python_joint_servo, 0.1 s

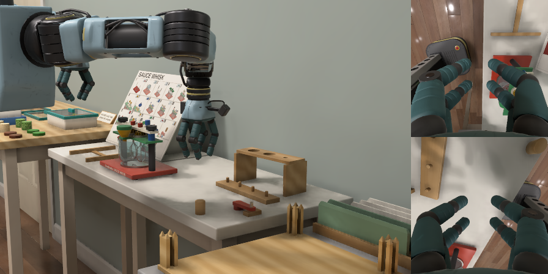R joints 99 69 -112 116 -92 76 38, 419 -284 120, 0 1 -100, -99 -15 0, 31, tips 19 -24 131, 19 24 131, -19 24 131, -19 -24 131. L joints 125 62 -121 122 -76 82 43, 399 236 221, 0 0 -100, 98 -20 0, 22, tips 19 19 131, 19 -19 131, -19 -19 131, -19 19 131. Torso joints 714. Base. Camera -625 -1356 430, 70 70 -18, 71 -71 0
right.servo_j([1.729, 1.204, -1.946, 2.024, -1.614, 1.331, 0.658])
right.gripper.move(0.031)
right.move_thumb(0.019, -0.024, 0.131)
right.move_index(0.019, 0.024, 0.131)
right.move_middle(-0.019, 0.024, 0.131)
right.move_ring(-0.019, -0.024, 0.131)
left.servo_j([2.185, 1.089, -2.115, 2.137, -1.333, 1.437, 0.751])
left.gripper.move(0.022)
left.move_thumb(0.019, 0.019, 0.131)
left.move_index(0.019, -0.019, 0.131)
left.move_middle(-0.019, -0.019, 0.131)
left.move_ring(-0.019, 0.019, 0.131)
torso.move(0.714)
base.move(0.000, 0.000, 0.000)

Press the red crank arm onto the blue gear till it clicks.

right.servo_j([1.684, 1.361, -1.964, 1.934, -1.644, 1.299, 0.606])
right.move_index(0.019, 0.024, 0.132)
left.servo_j([2.185, 1.088, -2.115, 2.137, -1.334, 1.436, 0.751])
left.move_thumb(0.018, 0.020, 0.131)
left.move_ring(-0.019, 0.018, 0.131)
